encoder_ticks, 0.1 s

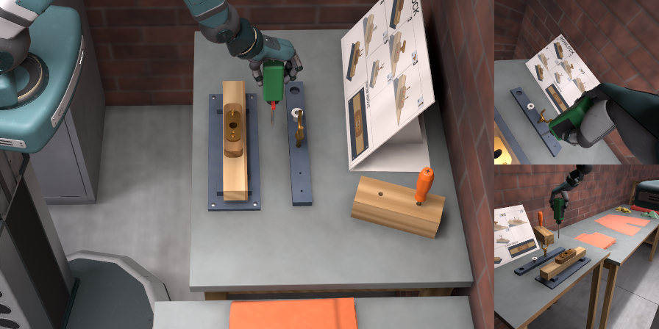R joints -25 37 123 -18 0, 510 226 312, 1 0 -100, 91 42 1, 37, tips 15 19 124, 23 73 125, 5 69 125. Torso joints 966. Camera 624 -888 1603, -9 56 -82, 99 15 0
1764,2464,3453,1848,2047,37,15,19,124,23,73,125,5,69,125,966

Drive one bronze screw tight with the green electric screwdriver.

1706,2435,3528,1807,2048,22,19,58,111,22,54,120,5,49,117,966
